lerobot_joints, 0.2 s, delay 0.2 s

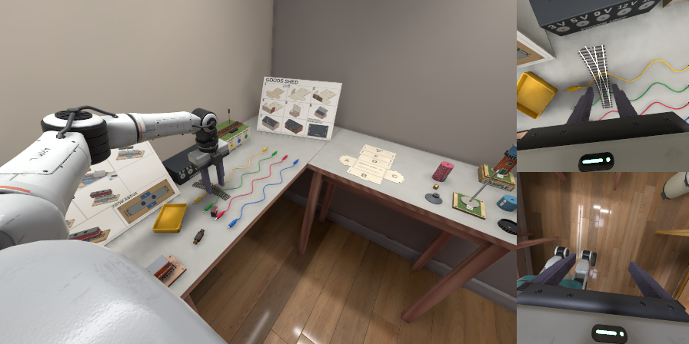R joints -9 135 34 111 138 -90 39, 345 -274 376, 0 0 -100, 0 -100 0, 128. L joints 78 62 -94 63 -88 75 86, 497 522 28, -1 -1 -100, 100 -8 -1, 46. Torso joints 323. Base. Head 37 39. Camera 139 52 555, 62 47 -63, 60 -80 0
{"right_j1.pos": -9.1, "right_j2.pos": 135.1, "right_j3.pos": 34.4, "right_j4.pos": 111.0, "right_j5.pos": 138.4, "right_j6.pos": -89.7, "right_j7.pos": 38.8, "right_grip.pos": 100, "left_j1.pos": 78.3, "left_j2.pos": 62.2, "left_j3.pos": -94.2, "left_j4.pos": 62.8, "left_j5.pos": -87.9, "left_j6.pos": 74.9, "left_j7.pos": 85.9, "left_grip.pos": 36, "t1.pos": 323.2, "forward.pos": 0.0, "left.pos": 0.0, "turn_left.pos": 0.0, "pan.pos": 37.2, "tilt.pos": 39.0}

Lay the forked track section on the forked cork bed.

{"right_j1.pos": -9.1, "right_j2.pos": 135.2, "right_j3.pos": 34.4, "right_j4.pos": 111.0, "right_j5.pos": 138.4, "right_j6.pos": -89.7, "right_j7.pos": 38.8, "right_grip.pos": 100, "left_j1.pos": 78.1, "left_j2.pos": 62.2, "left_j3.pos": -94.2, "left_j4.pos": 62.9, "left_j5.pos": -88.0, "left_j6.pos": 74.5, "left_j7.pos": 86.1, "left_grip.pos": 36, "t1.pos": 323.2, "forward.pos": 0.0, "left.pos": 0.0, "turn_left.pos": 0.0, "pan.pos": 37.1, "tilt.pos": 38.9}
